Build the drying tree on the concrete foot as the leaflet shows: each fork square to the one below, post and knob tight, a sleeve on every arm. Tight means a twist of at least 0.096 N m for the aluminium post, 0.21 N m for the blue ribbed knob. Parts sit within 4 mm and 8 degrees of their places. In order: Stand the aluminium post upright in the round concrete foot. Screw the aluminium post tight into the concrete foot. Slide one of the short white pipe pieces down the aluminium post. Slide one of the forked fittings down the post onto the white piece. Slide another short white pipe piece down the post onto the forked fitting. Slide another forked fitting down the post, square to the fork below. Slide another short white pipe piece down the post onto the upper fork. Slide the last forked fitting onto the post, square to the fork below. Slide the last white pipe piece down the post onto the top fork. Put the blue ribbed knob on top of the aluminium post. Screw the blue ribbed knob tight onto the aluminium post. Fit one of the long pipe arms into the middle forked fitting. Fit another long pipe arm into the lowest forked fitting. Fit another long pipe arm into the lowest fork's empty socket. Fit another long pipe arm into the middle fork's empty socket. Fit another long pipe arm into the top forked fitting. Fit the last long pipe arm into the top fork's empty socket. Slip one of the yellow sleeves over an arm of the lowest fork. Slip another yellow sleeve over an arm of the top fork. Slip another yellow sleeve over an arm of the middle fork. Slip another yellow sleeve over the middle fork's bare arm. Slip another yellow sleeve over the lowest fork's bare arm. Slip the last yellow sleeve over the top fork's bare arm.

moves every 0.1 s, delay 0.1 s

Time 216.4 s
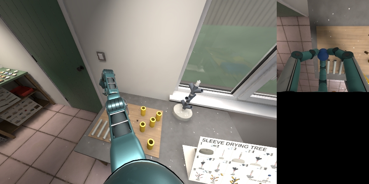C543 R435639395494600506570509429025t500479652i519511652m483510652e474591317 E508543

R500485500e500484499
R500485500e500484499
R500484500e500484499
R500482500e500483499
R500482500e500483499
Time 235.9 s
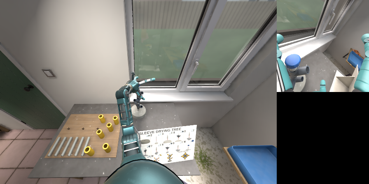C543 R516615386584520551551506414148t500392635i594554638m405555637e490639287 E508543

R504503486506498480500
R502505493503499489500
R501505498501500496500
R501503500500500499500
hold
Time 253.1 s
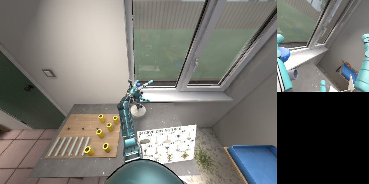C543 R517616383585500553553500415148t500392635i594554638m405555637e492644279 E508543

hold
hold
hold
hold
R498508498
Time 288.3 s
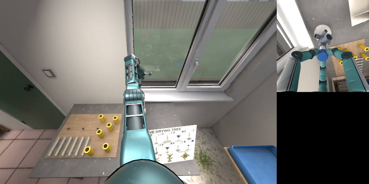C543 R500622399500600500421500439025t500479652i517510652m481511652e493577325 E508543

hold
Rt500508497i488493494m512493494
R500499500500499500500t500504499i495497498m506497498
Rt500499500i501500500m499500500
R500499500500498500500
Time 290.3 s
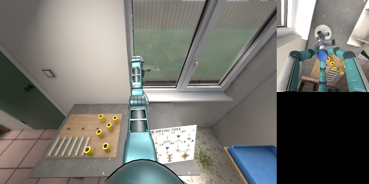C543 R500621400500600500483500401030t500476652i520511652m479512652e499592322 E508543

Rt500499500i496498500m503498500
R500500500t500502499i498499499m502499499
Rt500507497i492495496m508495496
Rt500513495i486492493m514492493
Rt500513495i485491492m515491492
hold
Rt500511495
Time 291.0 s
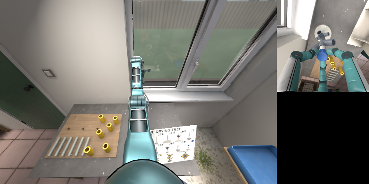C543 R501622399500600500483500401025t500479652i517510652m481511651e499592322 E508543

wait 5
R500499500500501500500
R500499500500510500500
R499499500500520500500
R499499500500524500500
R499499500500524500500
R500499500500517500500
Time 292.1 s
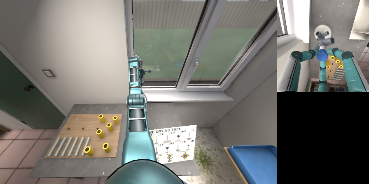C543 R500622400500600500456500410025t500479652i517510652m481511651e496589323 E508543

R500499500500509500500
R500499500500505500500
hold
hold
Rt500513494i484491491m516491492
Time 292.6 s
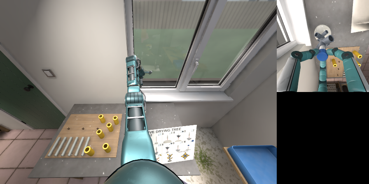C543 R500622399500600500445500417025t500479652i517510651m482510651e496587323 E508543

Rt500514494i482490490m517490491
hold
R500499500500502500500t500515493
R500499500500509500500
R500499500500517500500m517490491
R501499500500522500500
R501498500500522500500
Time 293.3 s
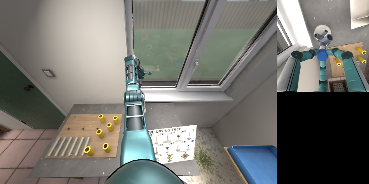C543 R500622399500600500429500430025t500479652i517510651m482510651e494582324 E508543

R501499500501517500500
R501499500501510500500
R501498500500505500500
hold
hold
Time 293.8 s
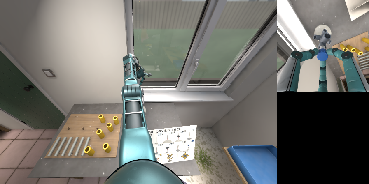C543 R500622399500600500418500443025t500479652i517510651m482510651e493576325 E508543

Rt500511495i487492493m512492493
Rt500504498i495497498m504497498
Rt500499500i501500500m499500500
Rt500499500
Rt500498500i501501500m499501500
Rt500498500i501501500m499501500
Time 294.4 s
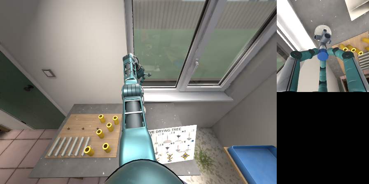C543 R501621400500600500418500443030t500476652i520511652m480512652e493576325 E508543

Ri501501499
Rm499500499
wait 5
R499501500
Rt500499500i502501501m500500501
Rm499501501
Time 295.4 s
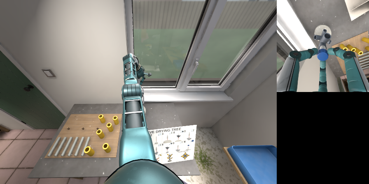C543 R500622399500600500418500443033t500475652i521512651m478513651e493576325 E508543

Rt500498500i502501501
hold
R500499500500498500500i501501500
R500499500500486500500m499501500
R500500500500473500500
R501501500500465500500
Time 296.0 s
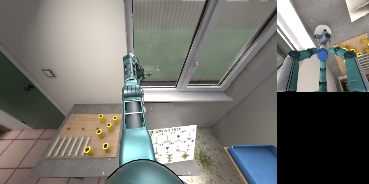C543 R500621400500600500427500432037t500473652i523513652m477513652e494583324 E508543

R501500500500461500500
R501500500500470500500
hold
R500500499500497500500
hold
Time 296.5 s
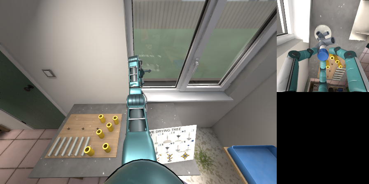C543 R500621400500600500466500406038t500473652i523513652m476514652e497590323 E508543

hold
hold
hold
hold
Rt500502500i498499500m502499500
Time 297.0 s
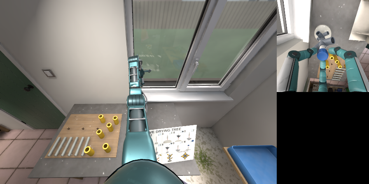C543 R500621399500600500467500406038t500473652i523513652m476514652e497590323 E508543

Rt500504500i496498500m503498500
hold
Rt500504500i496498500m503498500
Rt500504500i496498500m503498500
Rt500499500i496498500m503498500
R500500500t500501499i498499499m501499499
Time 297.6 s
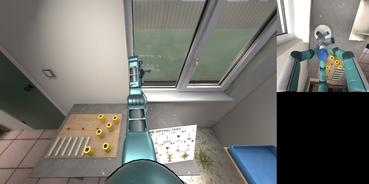C543 R500621400500600500467500406029t500476653i519511653m480511652e497590323 E508543

Rt500509497i490494495m510494496
Rt500516493i482490489m517490490
Rt500519491i478487486m522487487
Rt500517492i478487487m521488488
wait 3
R500499500500503500500
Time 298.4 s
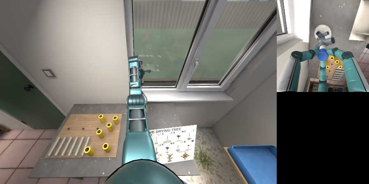C543 R500622400500600500467500406025t500479652i518510652m482510651e498591322 E508543

R500499500500514500500
R500499499500524500500
R500499499500528500500
R500499499500528500500
R500499499500526500500
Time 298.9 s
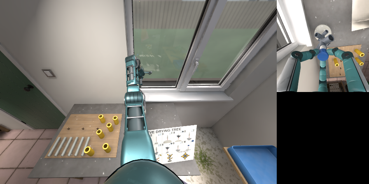C543 R500622399500600500432500426025t500479651i518510652m483510651e494584324 E508543

R500498499500522500500
R500498499500514500500
R500499499500507500500
hold
hold
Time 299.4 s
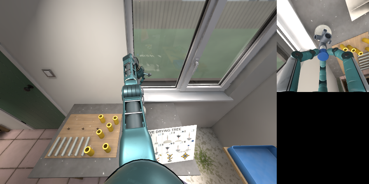C543 R500622400500600500418500443025t500479651i518510652m483510651e493576325 E508543

hold
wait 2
R500498498
hold
hold
R500497498t500511495i484490492m514492493
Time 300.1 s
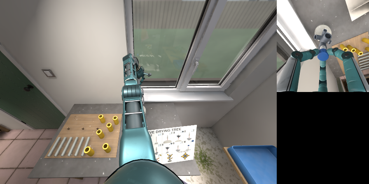C543 R500622399500600500418500442025t500479652i518511652m482510651e493577324 E508543

Rt500503499i495497498m504498498
Rt500499500i501500500m499500500
Rt500499500
Rt500499499i501501499m499501499
Rt500499499i502501499m499501499
Rt500497500i503502500m498501500
Rt500497500m498501500
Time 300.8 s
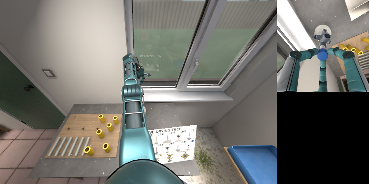C543 R500621399500600500418500443032t500476652i521512652m479512651e493576325 E508543

Rt500498500
Rt500499500i502501500m498501500
hold
Rt500499501m498501501
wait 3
R500501501
hold
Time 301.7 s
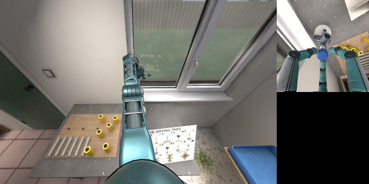C543 R500621399500600500418500443039t500472653i524514652m476514652e493576325 E508543

hold
hold
R500496500
R499490500500501500500
R494482500501504501500
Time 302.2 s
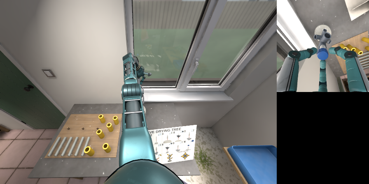C543 R500619400500600500417500444039t500472653i524514652m476514652e493574325 E508543

R486477499503508502500
R472479498506515506500
R457485497509523509500
R447501497509529512500
R444517497508531514500
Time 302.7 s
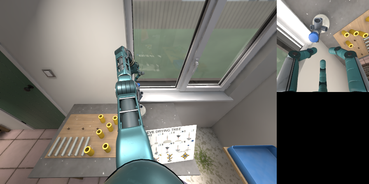C543 R482612399489598515404493475039t500472653i524514652m476514652e484571324 E508543

R447533495506531515500
R452543494505530515500
R455549492504529515500
R456550490503530514500
R456549486503532514500
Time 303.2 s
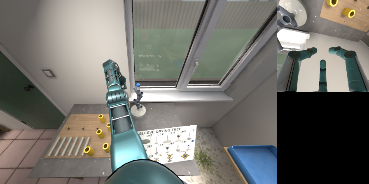C543 R454635396477591535410467529039t500472653i524514652m476514652e473584319 E508543

R454546482503534513500
R454541478503535512500
R455536474503537512500
R456533468501538511500
R458530463500538510500
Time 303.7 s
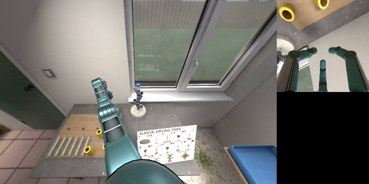C543 R429657383488585552457448574039t500472653i524514652m476514652e462599309 E508543

R460530459498537510500
R462532455497537511500
R466531453496537511500
R467532450494538511500
R468528450494538512500
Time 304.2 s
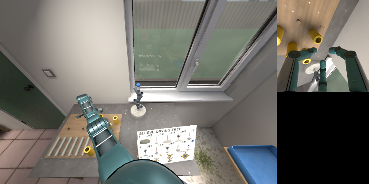C543 R409674357509588548526452584039t500472653i524514652m476514652e452610296 E508543

R468525450494539512500
R468523449493539513500
R468520449493538514500
R469520447491538515500
R471519447489537515500
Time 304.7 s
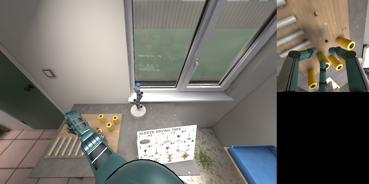C543 R391687328514596525586476545039t500472653i524514652m476514652e450622281 E508543

R474519450487534514500
R477517456487529513500
R484513467490521509500
R490508479493513506500
R496504490496506504500
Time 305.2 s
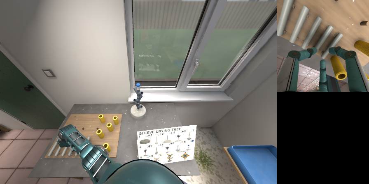C543 R380695307501600501600499502039t500472653i524514652m476514652e452630271 E508543

R499501497499502501500
hold
hold
R501501500
R501505500e501506500
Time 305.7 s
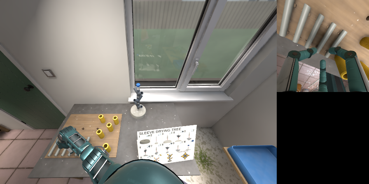C543 R380695306500600500600500501039t500472653i524514652m476514652e453631271 E508543

R500512500e501513500
R500518500e500519500
R500518501e500519500
R500513501e500514500
R500505500
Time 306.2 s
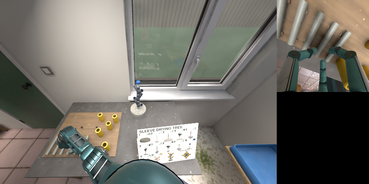C543 R380695306500600500600500501039t500472653i524514652m476514652e453631271 E508543

hold
hold
hold
R500501500
Rt500495500i506504500m494503500
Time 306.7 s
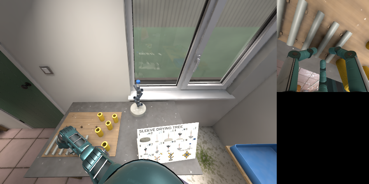C543 R380695306500600500600500501039t500472653i524514652m476514652e453631271 E508543

hold
hold
hold
hold
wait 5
R500504500
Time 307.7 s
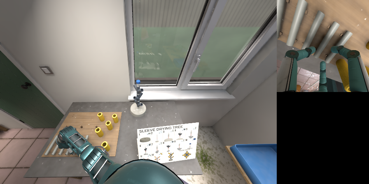C543 R380695306500600500600500501052t500467653i530517652m470517652e453631271 E508543

R500510501
R500516501500500501500
R500519501
R500517500
R500511500
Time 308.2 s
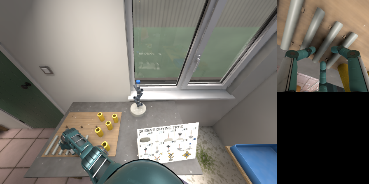C543 R379703306500600500600500501052t500467653i530517652m470517652e451629272 E508543

R500506500
hold
hold
R500500500
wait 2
Rt500510500i494496500m507496500
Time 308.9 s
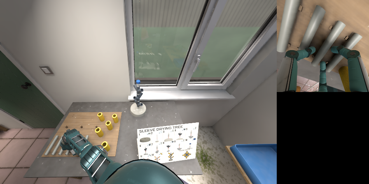C543 R379705306500600500600500501052t500467653i530517652m470517652e451628272 E508543

Rt500507502
Rt500507502i493496500m507496500
Rt500510500
Rt500511498m503498500
Rt500514496m504497499
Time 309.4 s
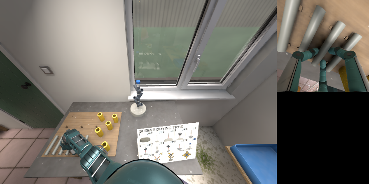C543 R379705306500600500600500501034t500478655i523513652m476514653e451628272 E508543

Rt500515495m506496498
Rt500516494i498499500m508495497
Rt500518493m510494496
Rt500519491i497498500
Rt500520490i496498500m508495497
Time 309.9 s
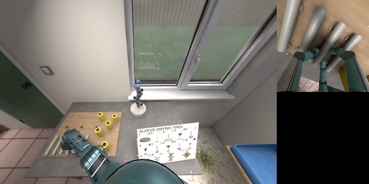C543 R379705306500600500600500501033t500480655i523513653m476514654e451628272 E508543

Rt500521489i495497499
hold
R501497500499501500500
R501491501
R502483506500499499500i499499498
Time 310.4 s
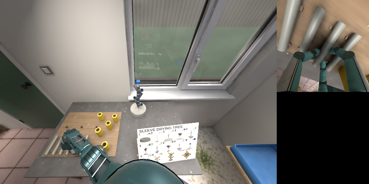C543 R380703306500600500600500501032t500481653i523513654m476514653e452629272 E508543

R504476513502497498500
R510472526504493497500
R516471538506488495500i495497497
R521471548507484494500i493496497
R525471553508482493500i492495497
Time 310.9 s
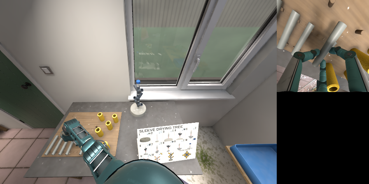C543 R387689323506599509598493518032t500482653i524514652m476514653e452625280 E508543

R528471554508480493500
R530471552508479493500
R532470551508479493500
R534469551508478493500
R534470550508478494500
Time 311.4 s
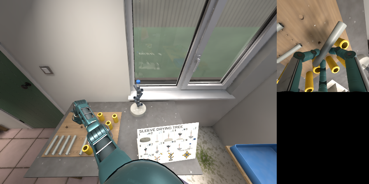C543 R404672352511595528582476552032t500481653i523513652m476514653e455613295 E508543

R536470549508478494500
R537470547508478494500
R539469547508478494500
R540468545508479494500
R540467544509479494500
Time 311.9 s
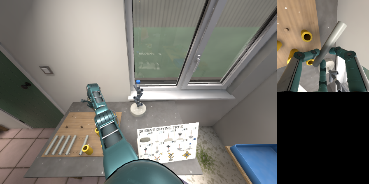C543 R425655379505589546551458576032t500481653i523513652m476514653e463601309 E508543

R540466541509479494500
R540463540509479494500
R539461538510480494500
R540459536510480494500
R540457534511479493500
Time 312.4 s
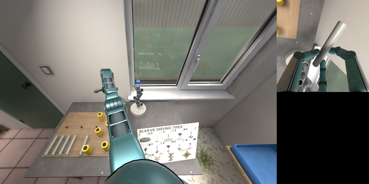C543 R446635401493579560514441579032t500481653i523513652m476514653e475588319 E508543

R541456532512479493500
R542457530512479492500
R544458529513479492500
R548461528514478492500
R552466526514477491500
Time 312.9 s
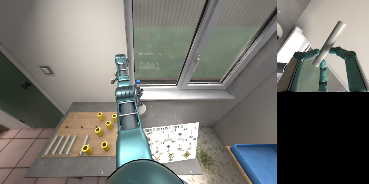C543 R470611418476566571474425560032t500481653i523513652m476514653e490576324 E508543

R556474523515476490500
R560484519515476490500
R562498514515477491500
R562510510515479492500
R558526506515483494500
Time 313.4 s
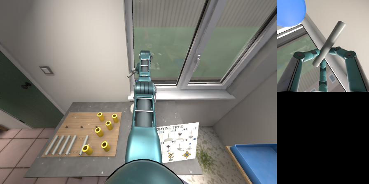C543 R503605428454552572442421519032t500481653i523513652m476514653e512574325 E508543

R551539502514487497500
R541552497513492501500
R531556493512497504500
R521553490510500506500
R513544490507502506500
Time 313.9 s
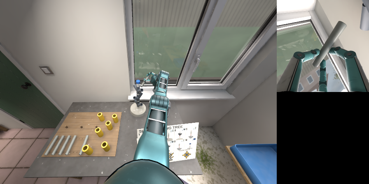C543 R523631425443533575443418493032t500481653i523513652m476514653e526594318 E508543

R507530492504502504500
R502515495502502502500
R500506498501501501500
hold
R500500500
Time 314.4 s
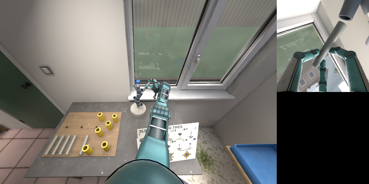C543 R525639423443527578446416490032t500481653i523513652m476514653e527602314 E508543

hold
hold
R499500498500501501500
R499501495499501501500
R497504494
R495505494
